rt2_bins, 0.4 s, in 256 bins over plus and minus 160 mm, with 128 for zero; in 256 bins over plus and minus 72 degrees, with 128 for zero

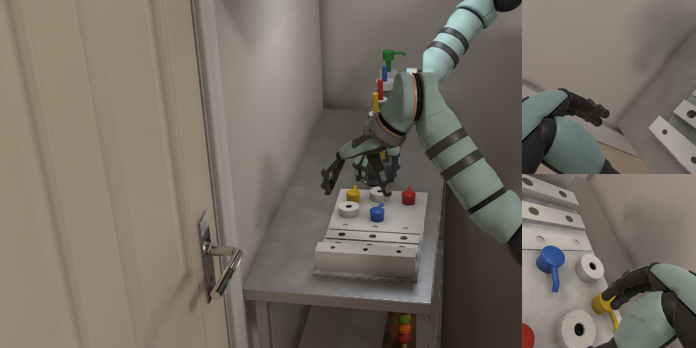R 539 -14 62, 0 0 -100, 76 65 0, 54, tips 13 6 104, 20 72 105, 5 72 105. L 490 293 190, 0 1 -100, -100 -9 0, 81, tips 13 10 103, 18 -89 104, 3 -89 105. Base. Camera 121 1466 828, 38 -81 -44, -92 -39 -7

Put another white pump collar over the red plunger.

0 128 128 123 128 128 158 85 128 128 128 128 128 128 128 128 128 128 128 128 128 128 128 0 128 128 128 128 128 128 128 128 128 128 128 128
